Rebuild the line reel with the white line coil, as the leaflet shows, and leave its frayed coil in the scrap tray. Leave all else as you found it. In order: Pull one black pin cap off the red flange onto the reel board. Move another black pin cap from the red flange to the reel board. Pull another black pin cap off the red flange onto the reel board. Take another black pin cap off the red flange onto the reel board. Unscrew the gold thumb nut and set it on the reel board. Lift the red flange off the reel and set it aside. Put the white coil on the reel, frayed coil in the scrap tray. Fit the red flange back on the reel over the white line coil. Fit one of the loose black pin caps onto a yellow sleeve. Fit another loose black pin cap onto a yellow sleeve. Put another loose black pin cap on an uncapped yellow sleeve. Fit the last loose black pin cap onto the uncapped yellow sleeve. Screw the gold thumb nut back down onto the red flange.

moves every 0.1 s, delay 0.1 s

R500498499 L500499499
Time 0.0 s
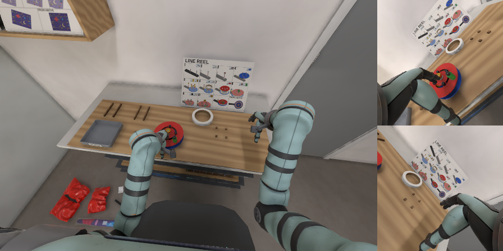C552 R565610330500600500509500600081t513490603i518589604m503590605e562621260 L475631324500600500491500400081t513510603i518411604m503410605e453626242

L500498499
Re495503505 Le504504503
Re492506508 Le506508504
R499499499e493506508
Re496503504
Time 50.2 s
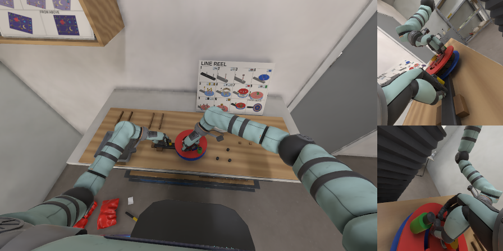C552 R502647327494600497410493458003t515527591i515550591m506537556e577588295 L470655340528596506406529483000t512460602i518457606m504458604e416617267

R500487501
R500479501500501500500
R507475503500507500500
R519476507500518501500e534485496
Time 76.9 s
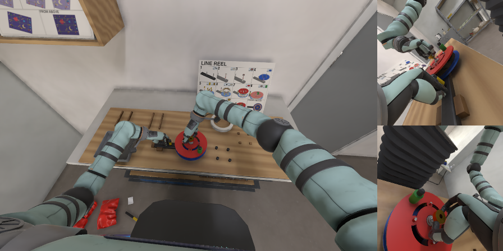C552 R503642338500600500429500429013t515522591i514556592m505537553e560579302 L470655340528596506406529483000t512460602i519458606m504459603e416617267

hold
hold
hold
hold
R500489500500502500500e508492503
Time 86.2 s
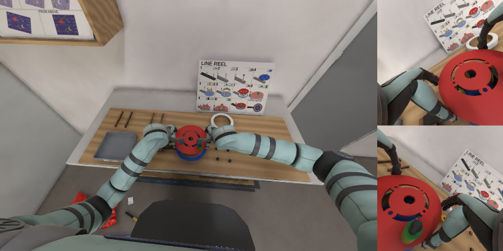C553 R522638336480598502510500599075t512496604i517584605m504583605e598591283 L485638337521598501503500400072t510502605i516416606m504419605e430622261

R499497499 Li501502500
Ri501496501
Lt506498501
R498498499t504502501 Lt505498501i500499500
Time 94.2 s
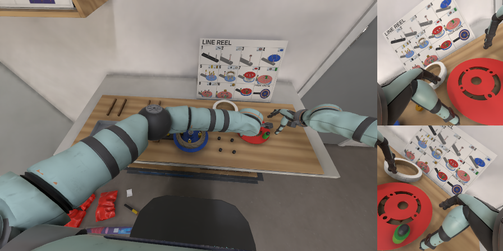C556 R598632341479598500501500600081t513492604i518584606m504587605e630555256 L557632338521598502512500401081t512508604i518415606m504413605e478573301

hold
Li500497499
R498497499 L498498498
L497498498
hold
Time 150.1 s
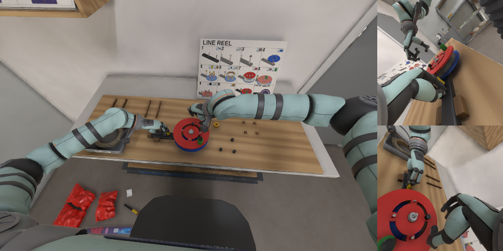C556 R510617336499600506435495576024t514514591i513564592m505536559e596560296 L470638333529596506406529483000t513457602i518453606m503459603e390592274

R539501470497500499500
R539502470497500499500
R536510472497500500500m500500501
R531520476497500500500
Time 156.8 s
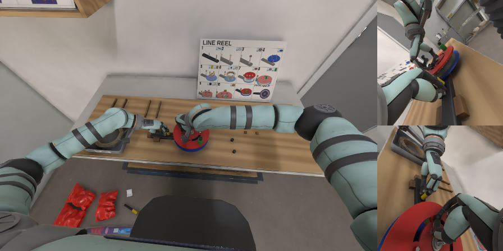C556 R494629333500600502435499576004t515526590i515547592m506537553e580571299 L470638333529596506406529483000t513457602i518453606m503459603e390592274

Rt501503499i501496498
Rt501502499i501497498m500500501
Rt500502499m500500502
hold
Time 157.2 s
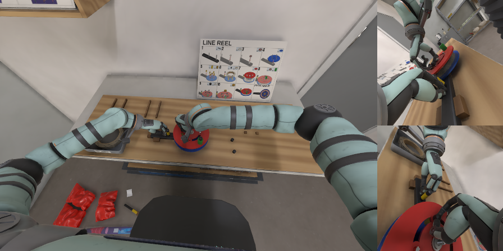C556 R494629333500600502435499576004t515526590i516547592m506537553e580571299 L470638333529596506406529483000t513457602i518453606m503459603e390592274

Rm500500502
Rt500503499i500496498
R500502502t501506498i501493497
R500503502t501508496i502491495m500500499
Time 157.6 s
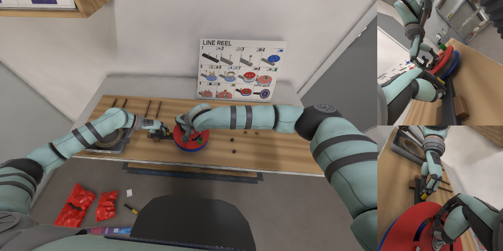C556 R494629333500600502435498576004t515526590i515547592m506537556e580571299 L470638333529596506406529483000t513457602i518453606m503459603e390592274

R499504501500500499500m500500498e496498502
R498505501499500497500t501509496i501491495
R498505501499500497500m500500498
R499506501499500497500t502510496i498490494
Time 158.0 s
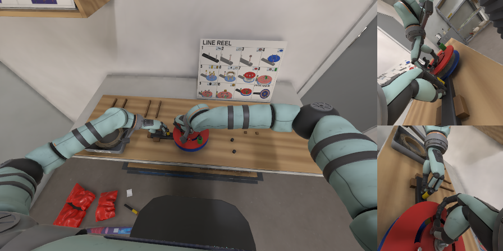C556 R493631333503600502435501576003t515526590i520546592m506537554e578570300 L470638333528596506406529483000t513457602i518453606m503459603e390592274

R499508501t502512495i497488493
R499508502t504514494i499486491
R500508502500500499500t504516493
Rt503517491i503484489
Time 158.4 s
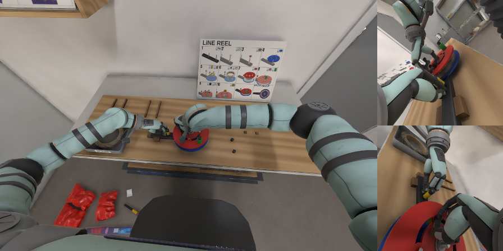C556 R493632334505600501435502576004t514526590i516547591m506537553e577570301 L470638333528596506406529483000t512457602i518453606m503459603e390592274

R501504502500500501500t503519490i503482488
R502500501500500503500
R503496501501501504500t503518491
R504494500501501505500
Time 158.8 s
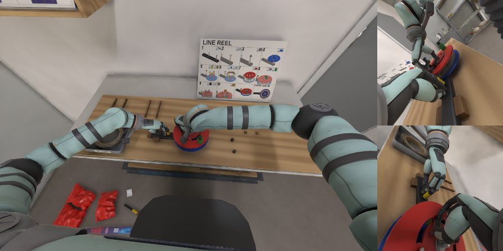C556 R493631333502600502435500576003t514527590i516546592m506537553e578570300 L470637332529596506406529483000t513457602i518453606m503459603e390592274

R503495501500500504500t503515493i503486491
R501497501t503515492i503485490
R501498501500500500500t503517490i503484488
R501498501t503519489i504482487
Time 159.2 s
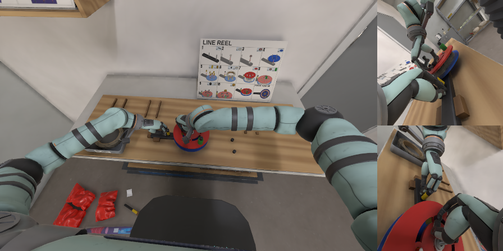C556 R494630333497600503436496576003t514526591i515546592m506537553e581571299 L470638332529596506406529483000t513457602i518453606m503459603e390592274

hold
hold
hold
hold
hold
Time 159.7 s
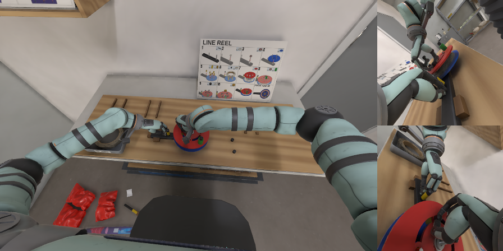C556 R494630333497600503436496576003t514527591i516546592m506537553e581572299 L470638332529596506406529483000t513457602i518453606m503459603e390592274

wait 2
R502498502
R503496503
R503492502
R502488501
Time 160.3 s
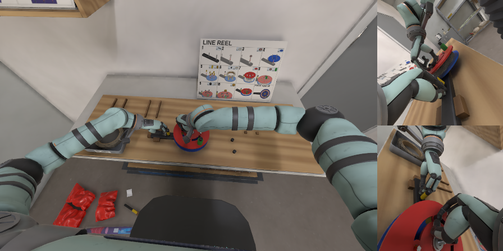C556 R494630333497600503436496576003t515527591i516547593m506537553e582571299 L470638332529596506406529483000t513457602i518453606m503459603e390592273

R501484501
R501482500 L500514499
R501488500
hold
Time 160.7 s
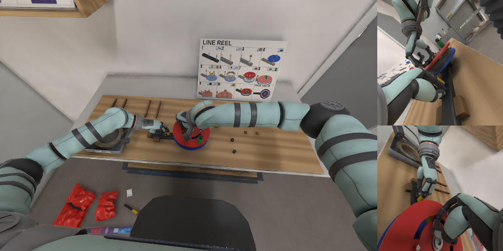C556 R494625333497600503436496576002t515527592i516547593m506537553e582568299 L470638332529596506406529483000t513457602i518453606m503459603e390592273

hold
hold
R501499500500500500500
hold
hold
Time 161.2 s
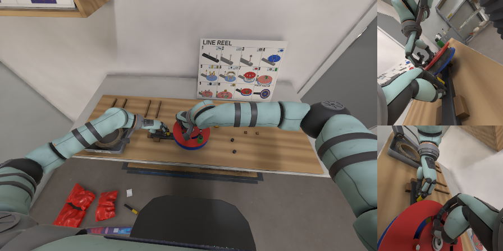C556 R494625333497600504436495576002t515527592i516547593m506537553e582568299 L470638332529596506406529483000t513457602i518453606m503459603e390592273

hold
R501499501500500500500
hold
R501499500
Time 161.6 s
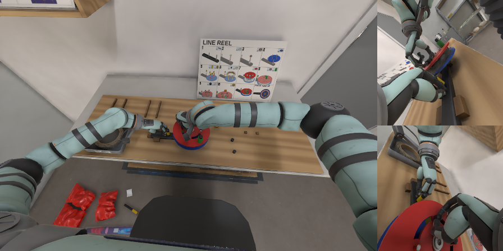C556 R494625333497600504436495576002t515527592i516547593m506537553e582569299 L470638332529596506406529483000t513457602i518453606m503459603e390592273

Lt501496498
Lt501497498i499508497
R501498501t500510495i502490494 Lt501496498m501503500
R501496501499499499500t501500500i500499500 Lt501496498i499507497
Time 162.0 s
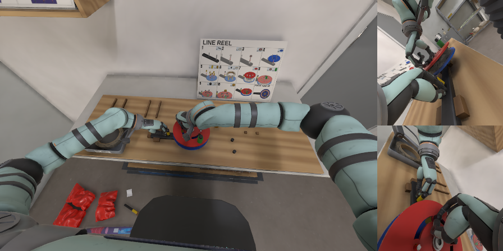C556 R494625333497600504436495576002t515527592i516547593m506537553e582569299 L470638332529596506406529483000t513457602i518453606m503459603e390592273

R501495500t500499500i500501500 Lt501495498i499509497
R501496500499499500500t500499500i500502500
R500497499t500498499i500502499
R499498498499501499500t500497499i500505499m500500501
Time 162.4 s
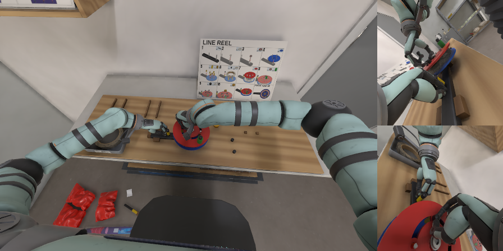C556 R494624333497600503435496576005t515525592i515548594m506537553e583567300 L470638332529596506406529483000t513458602i519453606m503459603e390592273

R498498498t499494499i499509499m500499505 Lt501496499i499507497
Rt499497499i499507499m500498506
Rm500499506
Rt500501500m500500505
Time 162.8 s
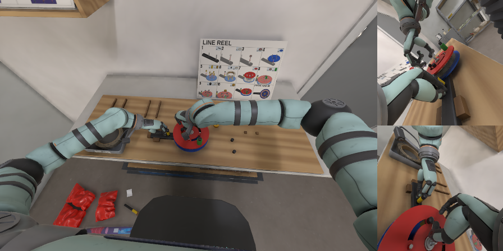C556 R494623333498600502435497576013t514521591i515556592m506536557e582567300 L470638332529596506406530483000t513457602i518454605m504460603e390592273

R500500500
hold
hold
R499504501
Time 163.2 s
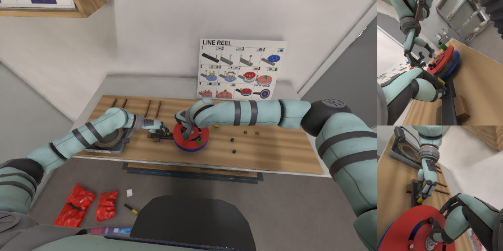C556 R494623332498600502435497576012t514522591i514557592m506536562e582567300 L470638333529596506406530483000t513457602i518454605m504460603e390592273

R499509501499500499500
R499510501
R499510501499500499500
R499509501
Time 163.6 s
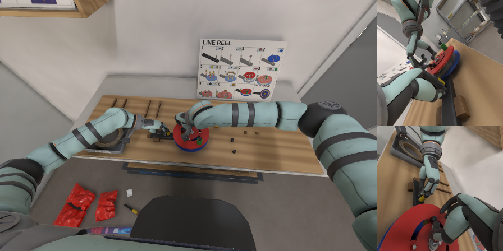C556 R494627333499600502435498576012t514522591i514557592m506536562e581569300 L470638332529596506406530483000t513457602i518454605m504460603e390592273

R500507502499500500500
R500503501499500500500
hold
hold
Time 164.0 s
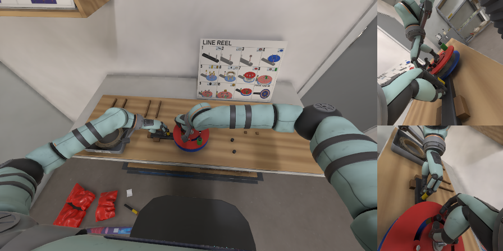C556 R493630333500600500435500576012t514522591i514557592m506536562e580570299 L470638332529596506406529483000t513457602i518454605m504460603e390592273

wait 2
Rt500505500i500495500
hold
Ri501495500
Ri501494500
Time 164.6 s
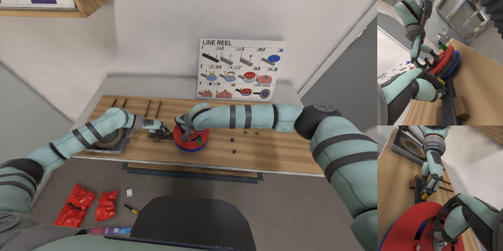C556 R493630333500600500435500576007t514525591i515553592m506536562e580570299 L470638333529596506406530483000t513457602i518454605m504460603e390592273

Rt500497500i501495500
Ri501494500
Rt500502498i500497498
Rt501511495i501491494m500500498
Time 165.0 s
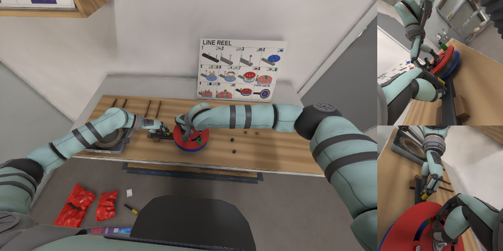C556 R493630333500600500435500576006t514523591i516548592m506536562e580570299 L470638332529596506406530483000t513457602i518454605m504460603e390592273

Rt502516492i503488490m500500497 Lt501496498
hold
Rt502516492i503486491m500500497
Ri503485491m500500497
Rt502516492i503485490
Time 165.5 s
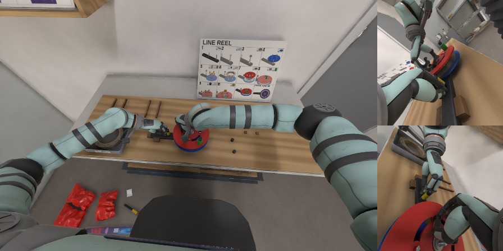C556 R493630333500600500435500576003t514526590i515547591m506536559e580570299 L470638332529596506406530483000t512457602i518454605m504460603e390592273

Rt502517491m500500497
Ri503484489
Rm500500498
R499501501500500499500m500501498
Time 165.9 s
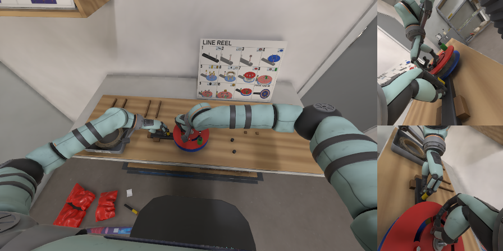C556 R493630333500600500435500576003t514526590i516547592m506536555e580570299 L470638332529596506406530483000t512457602i518454605m504460603e390592273

R498503501499500497500
R498505501499500496500
R499506501499500497500
R499508501499500498500
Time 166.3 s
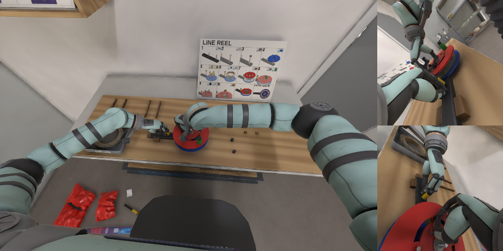C556 R493631333503600500435502576003t514526590i516547592m506537553e577570300 L470638333529596506406530483000t512457602i518454605m504460603e390592274

R499509501499500498500 L499515499
R499509500
R499509500
R499507501500500500500
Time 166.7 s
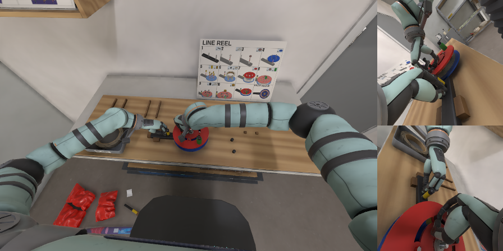C556 R493631334505600499435504576003t514526590i516547591m506537553e576570301 L470638333529595506406530483000t512457602i518454605m504460603e390592274

R500502500500500502500
R501498500500500504500
R502495500501500506500t503518490m500501499
R503494500501500505500
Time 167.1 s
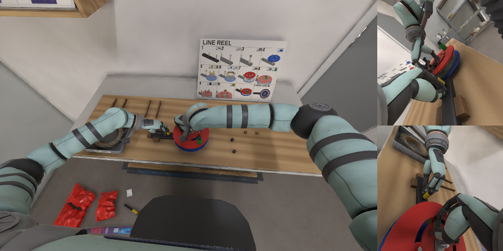C556 R493631333502600500435502576003t513526590i516547591m506537553e578570300 L470638333529595506406530483000t512457602i518454605m504460603e390592273

hold
hold
hold
hold
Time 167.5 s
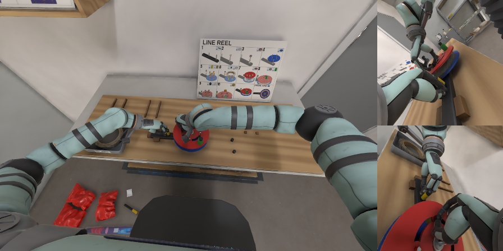C556 R494630333498600501435498576004t513527590i516547592m506538552e581571299 L470638333529595506406530483000t512457602i519454605m504460603e390592273

hold
hold
R499499500
R499499500499500499500
R499499500499500498500
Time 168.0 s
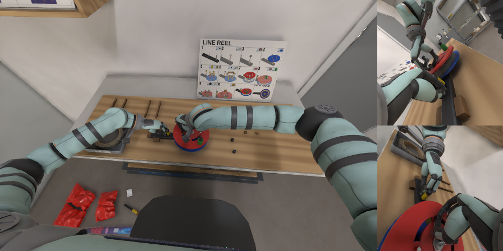C556 R493630333498600501435498576004t513527591i516547592m506538552e581571299 L470638333529595506406530483000t512457602i519454605m504460603e390592273

R499499500
R499499500
hold
hold
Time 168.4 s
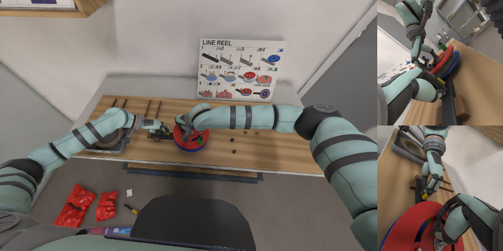C556 R493630333499600500435499576004t513527591i516547592m506538552e580571299 L470638333529595506406530483000t512457602i519454605m504460603e390592273

hold
hold
Rt502510496i502491495
R499499501500499499500t500501500i500499500
Rt500499500i499501500
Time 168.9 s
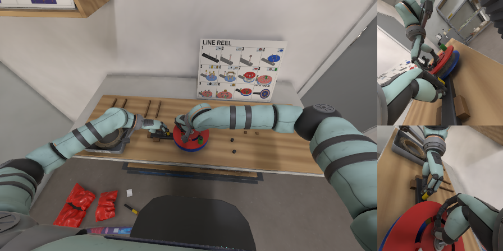C556 R493630333500600500435499576003t513526591i519547592m506538552e580571299 L470638333529595506406530483000t512457602i519454605m504460603e390592273

Rt500498500i497502500
R500499501499501500500t500498499i499502499
Rt500497499i499503499
R500500500500501500500t500493500i499508499m500499504
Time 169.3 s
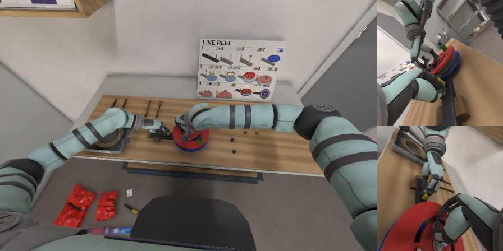C556 R493630333500600500435500576007t513524591i516549592m506538552e579570300 L470638333529595506406530483000t512457602i519454605m504460603e390592274

Rt500496500m500499505
Rt501500500i499505500m500500505
Rm500500505
Rm500500505
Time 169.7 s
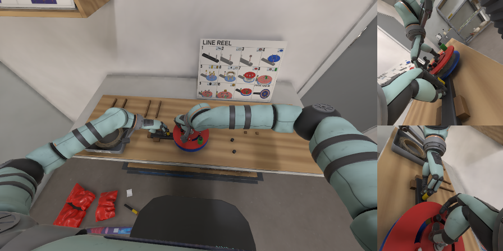C556 R493630332500600500436500576014t513520591i515556591m506537557e579571300 L470638333529595506406530483000t512457602i519454605m504460603e390592274

Rm500499504
Rt501503500i500497500
Rt501505500i501495500
R499499500
